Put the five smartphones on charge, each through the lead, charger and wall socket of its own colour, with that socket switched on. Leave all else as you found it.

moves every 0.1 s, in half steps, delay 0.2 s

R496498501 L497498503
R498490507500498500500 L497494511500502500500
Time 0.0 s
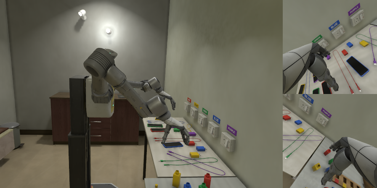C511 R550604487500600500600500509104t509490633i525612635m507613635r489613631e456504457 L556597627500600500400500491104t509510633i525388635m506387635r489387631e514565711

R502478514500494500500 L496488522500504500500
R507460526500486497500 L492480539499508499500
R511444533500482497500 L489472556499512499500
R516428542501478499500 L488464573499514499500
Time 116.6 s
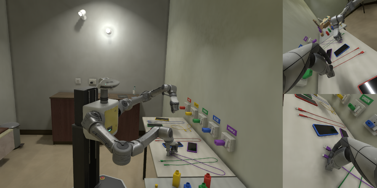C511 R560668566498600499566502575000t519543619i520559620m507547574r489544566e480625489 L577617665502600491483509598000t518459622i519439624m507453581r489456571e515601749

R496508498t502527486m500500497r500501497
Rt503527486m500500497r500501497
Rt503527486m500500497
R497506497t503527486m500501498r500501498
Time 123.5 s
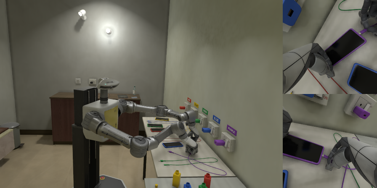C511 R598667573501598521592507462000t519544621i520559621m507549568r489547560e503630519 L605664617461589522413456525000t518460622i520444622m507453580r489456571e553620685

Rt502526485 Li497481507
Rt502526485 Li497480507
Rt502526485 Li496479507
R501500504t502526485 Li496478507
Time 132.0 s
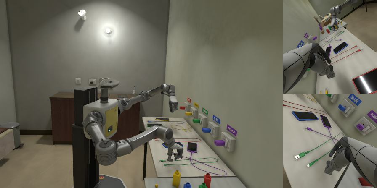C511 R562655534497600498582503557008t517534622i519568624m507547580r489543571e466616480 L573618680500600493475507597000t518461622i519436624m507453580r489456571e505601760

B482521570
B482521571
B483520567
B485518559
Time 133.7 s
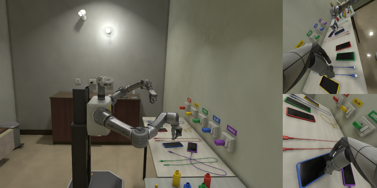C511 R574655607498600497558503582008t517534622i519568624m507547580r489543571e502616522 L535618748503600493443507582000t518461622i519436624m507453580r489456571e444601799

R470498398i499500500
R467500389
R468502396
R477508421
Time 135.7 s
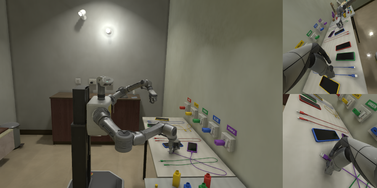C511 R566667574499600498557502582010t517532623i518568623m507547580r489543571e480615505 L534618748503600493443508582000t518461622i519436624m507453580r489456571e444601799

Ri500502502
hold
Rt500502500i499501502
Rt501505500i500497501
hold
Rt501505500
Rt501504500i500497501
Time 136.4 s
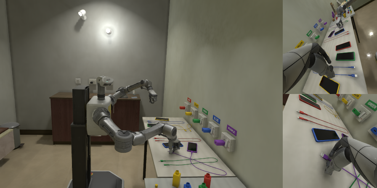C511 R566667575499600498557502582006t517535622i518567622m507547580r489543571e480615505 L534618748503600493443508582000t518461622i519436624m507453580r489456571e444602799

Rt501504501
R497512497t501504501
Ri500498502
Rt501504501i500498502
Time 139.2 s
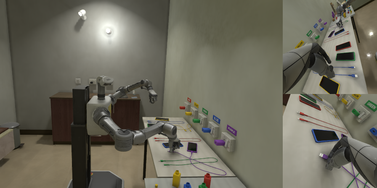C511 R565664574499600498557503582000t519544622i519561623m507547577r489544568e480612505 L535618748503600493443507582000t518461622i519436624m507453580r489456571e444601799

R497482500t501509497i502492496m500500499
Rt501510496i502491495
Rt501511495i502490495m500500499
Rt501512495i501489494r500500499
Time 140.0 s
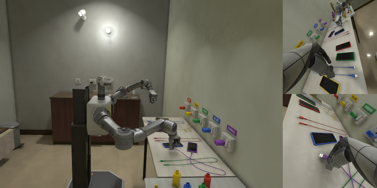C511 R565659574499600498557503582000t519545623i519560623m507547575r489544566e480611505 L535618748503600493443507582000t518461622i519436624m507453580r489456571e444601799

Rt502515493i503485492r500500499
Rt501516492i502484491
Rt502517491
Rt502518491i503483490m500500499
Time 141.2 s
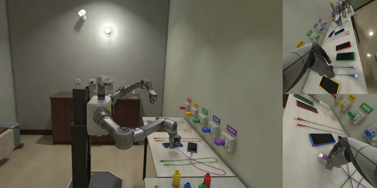C511 R566655574497600499563503578000t519545623i520560624m507548572r489545564e481609505 L535618748503600493443507582000t518461622i519436624m507453580r489456571e444601799

R538454474512574511500t503524487i505478485m500500499
R545464470514574509500t503525486i505477484
R548472467514574506500t503525486r500500499
R551476464514576504500t503526485i505476483
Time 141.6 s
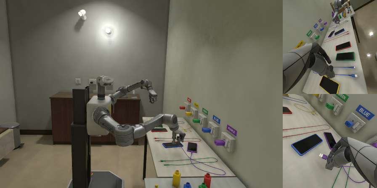C511 R573645570491599510592505538000t519545623i519560623m507548571r489545563e482606505 L535618748503600493443507582000t518461622i519436624m507453580r489456571e444601799

R551478464514576504500t504527484
R551482464514576501500t504527484i506475482m500500499e526504517
R551486464514574498500t504528483i506474481
R550486466514574495500t504528483r500501499
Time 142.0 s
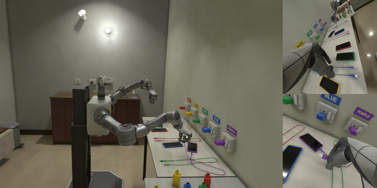C511 R584640563496597525599508485000t519545623i520560623m507548571r489545562e486606508 L535618748503600493443507582000t518461622i519436624m507453580r489456571e444602799

R548486467515576492500t504529482i506473480
R548488467513576491500t504530482m500500499
R550488469512576489500t504530481i506472479
R551488470509574489500t504531481i506472478
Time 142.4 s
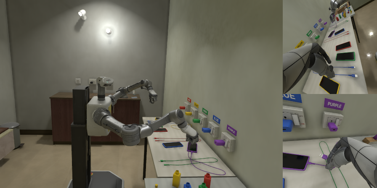C511 R596637556516593533577510436000t519545623i519560623m507548570r489546562e493609513 L535618748503600493443507582000t518461622i519436624m507453580r489456571e445602799

R550488471508574488500t505531480i507471477
R547488474506572486500t505532480r500500499e558506558
R545488475504568486500t505532479i507470476m500501499
R536488481501556489500t505533478
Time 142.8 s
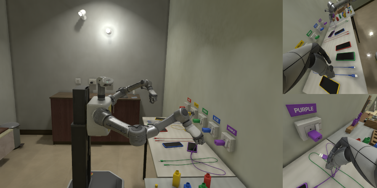C511 R608634550539588525534512407000t519545623i519560623m507548569r489546561e503611523 L535618748503600493443507582000t518461622i519436624m507453580r489456571e444602799

R525492489500542492500t505533478i508469475
R513494494500524494500t505533478
Rt505533478
R497498497499502499500t505533478
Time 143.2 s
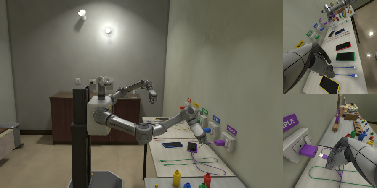C511 R616632546552585510499513401000t519546623i519560623m507549568r489546561e511612532 L535618748503600493443507582000t518461622i519436624m507453580r489456571e444601799

Rt505533478
Rt505533478
Rt505533478
Rt505533478
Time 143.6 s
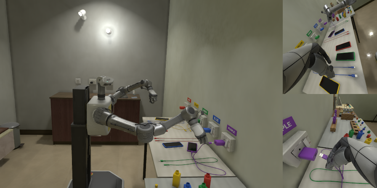C511 R616632545553584509497512401000t519546623i519560623m507549568r489546561e511612532 L535618748503600493443507582000t518461622i519436624m507453580r489456571e444601799

Rt505533478
R500498500t505533478
R507498499503496500500t505533478
R513498499504494502500t505533478
R510498499503496500500t505533478
R508500500503496500500t505533478
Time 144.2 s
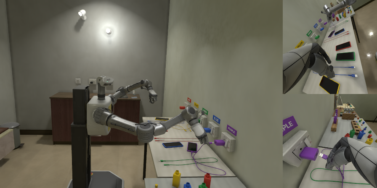C511 R617632545552585511499514401000t519546623i519560623m507549568r489546561e512612533 L535618748503600493443507582000t518461622i519436624m507453580r489456571e444601799

R504500499t505533478
R501498499t505533478
R501498499t505533478
Rt505533478
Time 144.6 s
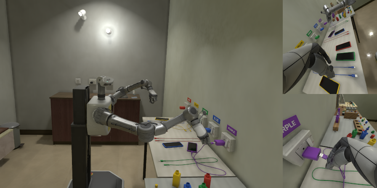C511 R619632545552585513501515401000t519546623i519560623m507549568r489546561e512611534 L535618748503600493443507582000t518461622i519436624m507453580r489456571e444601799

R500500500t505533478
R499500501t505533478
R497502503t505533478
R499500501500498503500t505533478
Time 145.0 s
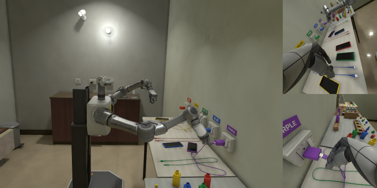C511 R620632546552584513501515401000t519546623i519560623m507549568r489546561e513611535 L535618748503600493443507582000t518461622i519436624m507453580r489456571e444601799

R501494499496492514500t505533478
R503488494496488525500t505533479
R505484493496484531500t505533479
R503486494496484531500t505532479
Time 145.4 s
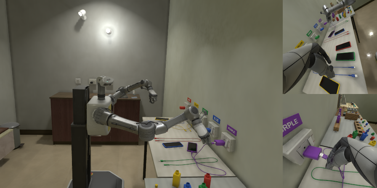C511 R620632545543589514504513401000t519546623i519560623m507549568r489546561e515609538 L535618748503600493443507582000t518461622i519436624m507453580r489456571e444601799

R502490496498492518500t505532479
R499496499500498506500t505532479
Rt505532479
Rt505532479
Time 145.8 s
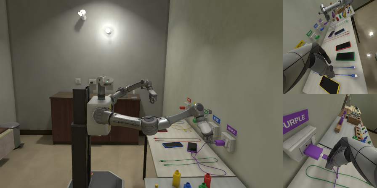C511 R620630545529595515509513401000t519546623i519560623m507549568r489546561e518604544 L535618748503600493443507582000t518461622i519436624m507453580r489456571e444601799

Rt505532479
Rt505532479
Rt505532479
R499498499t504532479
R501498499500498500500t504532479
R506500500t504532479
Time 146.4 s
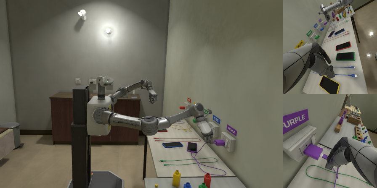C511 R620630545529595515509513401000t519546623i519560623m507549568r489546561e518604544 L535618748503600493443507582000t518461622i519436624m507453580r489456571e444601799

R508500500t504532479
R511500501t504532479
R514500501t504532479
R515500502t504532479
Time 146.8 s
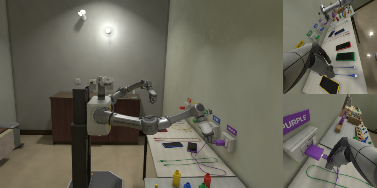C511 R621630544528595515510513401000t519546623i519560623m507549568r489546561e519604546 L534618748503600493443508582000t518461622i519436624m507453580r489456571e444601799

R515502502t504532479
R511502501t505533477i508470476
R511502501t505533477
Rt505533477
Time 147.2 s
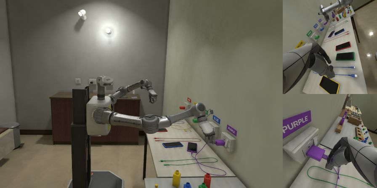C511 R622630545528595515510512401000t519546623i519560623m507549568r489546561e520603548 L534618748503600493443508582000t518461622i519436624m507453580r489456571e444601799

Rt505533478
Rt505533478
R508502500t502522488i504480487
R501500499500500500500t501504498i501496498
R497500500t500499500i500501500
R496500498
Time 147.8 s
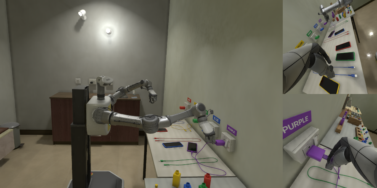C511 R623630545529595515510512401000t519545623i519560623m507549568r489546561e520603548 L534618748503600493443508582000t518461622i519436624m507453580r489456571e445601799

R493496498t500499500i500501500
R487486498t500498500i500501500
R478472496500498500500t499496500i499504500e490488482
R466458493500496500500t499490500i499508500m500499505r500498504e484478471
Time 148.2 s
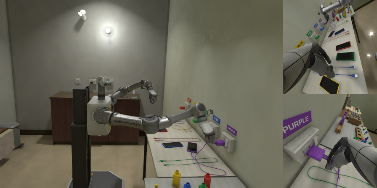C511 R622630545528595514510512401000t519544622i519562623m507549568r489546561e520603546 L535618748503600493443507582000t518461622i519436624m507453580r489456571e444601799

R451458493500484503500t498489500i498510500m500498508r500497507
R435478502498462504500i499506501m500498508r500498507
R420502513497442506500i500501501m500500506r500500506
R412512525497430506500m500500504
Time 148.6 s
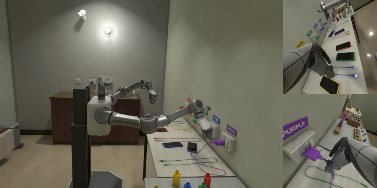C511 R614622544526595516518511402009t517534622i518571623m507547574r489543566e512601534 L535618748503600493443508582000t518461622i519436624m507453580r489456571e444601799

R412512539497424508500r500500502
R415514552495422507500r500500501e437500439
R423514564495422507500m500500501e447498453
R431516573494422505500e459500467
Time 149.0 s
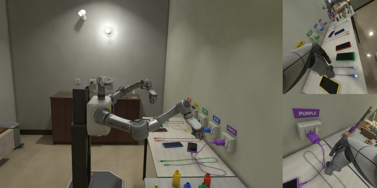C511 R596625551513597522563509423011t517532622i518571624m507547579r489544571e497603516 L534618748503600493443508582000t518461622i519436624m507453580r489456571e444601799

R438516578496422504500e473502479
R442516582496422501500e482506486
R445518585496422501500e492508494
R445518585494422500500e500510500
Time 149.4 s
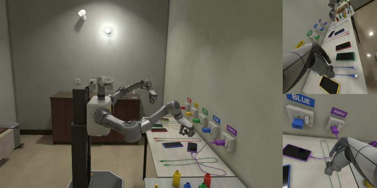C511 R581628566498598519594508468011t517531622i518571624m507547580r489544571e489603510 L535618748503600493443508582000t518461622i519436624m507453580r489456571e444601799

R446516586494424500500e506510503
R445514588496424498500
R443518589496422496500
R445518588497422494500
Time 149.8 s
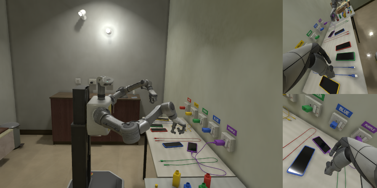C511 R569633584490599510597507522011t517531622i518571624m507547580r489544571e490604511 L535618748503600493443507582000t518461622i519436624m507453580r489456571e444601799

R445520588499422496500
R445524585499422496500
R445532582497424494500
R445540579500424494500
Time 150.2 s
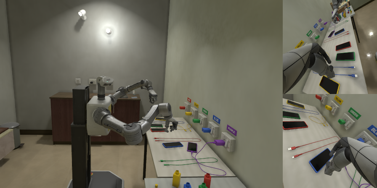C511 R558637602491600501570506571011t517531622i518571624m507547580r489544571e495609515 L535618748503600493443507582000t518461622i519436624m507453580r489456571e444601799

R448550571502424493500
R458560554502428493500
R465564539502438496500
R476552524503454497500
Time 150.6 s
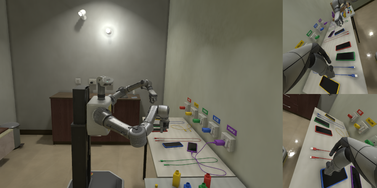C511 R547647617497600496523504597011t517531622i518571624m507547580r489544571e502617522 L535618748503600493443507582000t518461622i519436624m507453580r489456571e444601799

R484534512503470497500
R491514505501486499500
R497502500500496500500
hold
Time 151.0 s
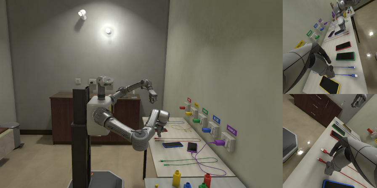C511 R543656622500600497493503600011t517531622i518571624m507547580r489544571e504623525 L535618748503600493443507582000t518461622i519436624m507453580r489456571e444601799

hold
R499512499t500503500i500496500
R499526499t501507498i501493497m500500499
R499536499500498500500t500502500i500498500m499500500
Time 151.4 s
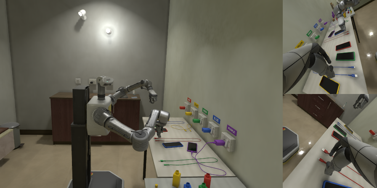C511 R543657622500600497492503600011t517532622i518570624m507547580r489544571e504623525 L535618748503600493443508582000t518461622i519436624m507453580r489456571e444601799

R499538499i500500501
R499532499t500499501i500501501
R499522499
R497516500
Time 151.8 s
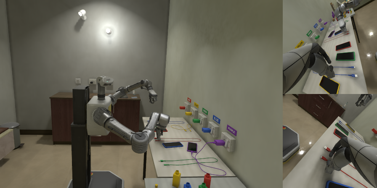C511 R543664622500600497491503600006t517535622i518567624m506547580r489544571e503627525 L535618748503600493443508582000t518461622i519436624m507453580r489456571e444601799

R499514499
R497512497
R497510497500500500500i499501502
hold
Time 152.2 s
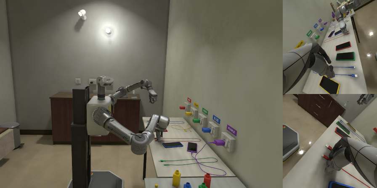C511 R543667623500600497491503600005t517535622i519566622m506547580r489544571e503629526 L534618748503600493443508582000t518461622i519436624m507453580r489456571e444601799

Ri499502502
Rt500501500i499501502
R499512496t501504500i500497501
hold
Rt501504501
Rt501504501i500498502
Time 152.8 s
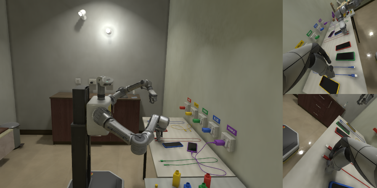C511 R543667623500600498491502600002t517537622i519564622m506546580r489544571e503629526 L534618748503600493443508582000t518461622i519436624m507453580r489456571e444602799

Ri500498502
Rt501504501i500498502
Rt501504500i500497501
Rt501504500
Rt501504500i500497501
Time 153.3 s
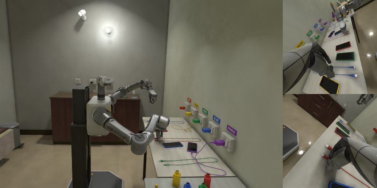C511 R543667623500600498491502600000t518541622i519562622m506546580r489544571e503629526 L534618748503600493443508582000t518461622i519436624m507453580r489456571e444602799

Rt500504499i500497500
Rt500503499m500501499r500500499
Rt500504499i500497499m500501498r500500498
Rt500504499
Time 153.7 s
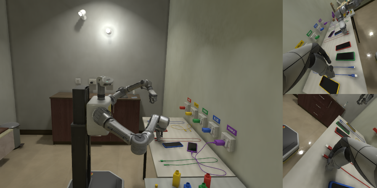C511 R543667623500600498491502600000t518543622i519560622m506546580r489544571e503629526 L534618748503600493443508582000t518461622i519436624m507453580r489456571e444602799

R496512496
hold
hold
hold
R496508496
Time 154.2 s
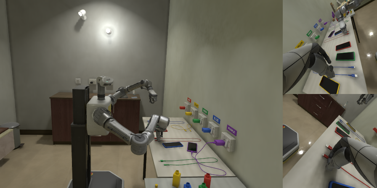C511 R543667623500600497491503600000t519543621i519560622m506547578r489544569e503629526 L535618748503600493443508582000t518461622i519436624m507453580r489456571e444601799

R496506496
R496504496
R496502496
hold
R497498497
R497496497
R497490497t500503499m500500499r500500499
R499484499t500503499i501496499
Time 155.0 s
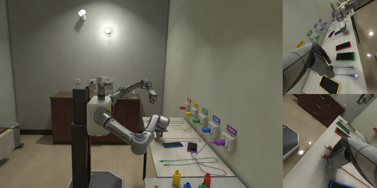C511 R543667622500600497491503600000t519544622i519560622m506547578r489544569e503629525 L535618748503600493443508582000t518461622i519436624m507453580r489456571e444601799

R499478499t500504498i501495498
R499476499t500505498i501495498
R499474499t500506498i501494498m500500499r500500499
R499474499t500507498i501493497
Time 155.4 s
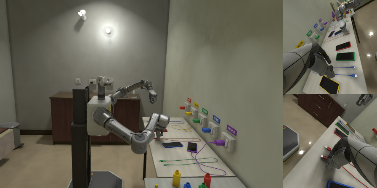C511 R543663622500600497491503600000t519543622i520560623m507547577r489544568e503626525 L535618748503600493443508582000t518461622i519436624m507453580r489456571e444601799

R499482499t500508497i501492496
Rt500510496i501491496m500500499
Rt501511495i502490495r500501499
Rt501511495
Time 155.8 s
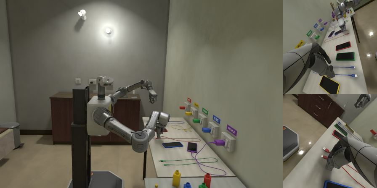C511 R543659622500600497491503600000t518543622i519559623m507547575r489544567e504625525 L535618748503600493443508582000t518461622i519436624m507453580r489456571e444601799

R497498500t501512495i502489494
Rt501513495m500500499
R500488500500504500500t501513494i502488493r500500499e503488500 L499498499504496502500
R501470501501512501500t501514494i502487493 L499498496511490506500
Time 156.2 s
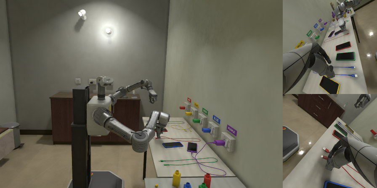C511 R543659622500600497491503600000t519544623i520559623m507547575r489545566e504625525 L535618748503600493443508582000t518461622i519436624m507453580r489456571e444601799

R504448507501530504500t501515493i502486492 L500496494520482517500
R508434517501554507500t501515493m500500499 L502498493528474526500
R517434531501570510500t501516492i503485491 L505498493534468531500
R523442546502578509500t501517492i503484491r500500499 L506500492535464536500
